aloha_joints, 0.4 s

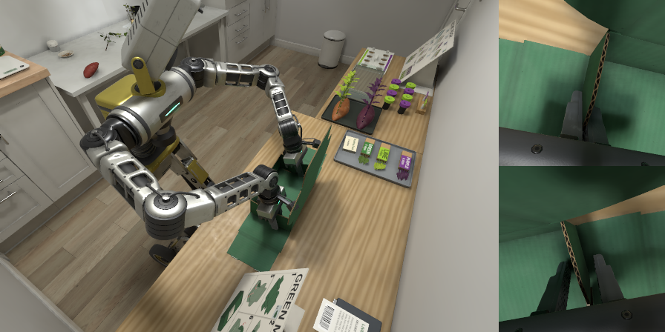R joints 93 24 -107 90 -103 69 -107, 521 -89 797, 27 -2 -96, -7 -100 0, 30. L joints 77 39 -90 96 60 -70 57, 537 156 788, 39 -4 -92, -10 -100 0, 3. Torso joints 314. Base. Camera 600 -515 1552, -26 61 -75, 92 40 1
[1.352, 0.687, -1.567, 1.684, 1.051, -1.217, 0.988, 0.02, 1.615, 0.425, -1.864, 1.563, -1.796, 1.206, -1.861, 0.28, 0.314, 0.000, 0.000, 0.000]

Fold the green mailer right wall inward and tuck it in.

[1.333, 0.685, -1.578, 1.675, 1.033, -1.195, 0.993, 0.03, 1.742, 0.486, -1.784, 1.665, -1.667, 1.343, -1.874, 0.28, 0.314, 0.000, 0.000, 0.000]
